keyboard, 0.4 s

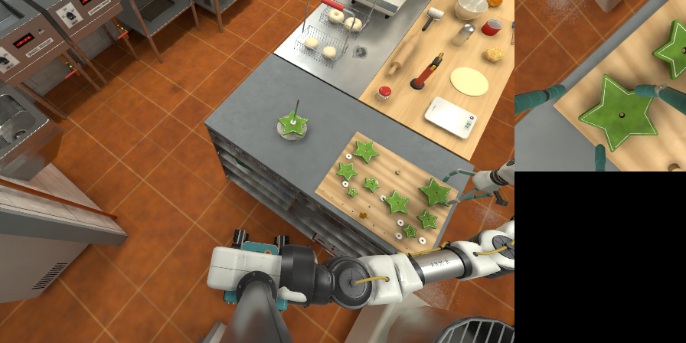R 826 968 271, -1 100 0, -95 -1 33, 107, tips 0 -60 199, 51 30 199, -52 30 200. Base. Camera 1031, -1 93 36, 100 1 0

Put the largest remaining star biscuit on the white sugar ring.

> w1
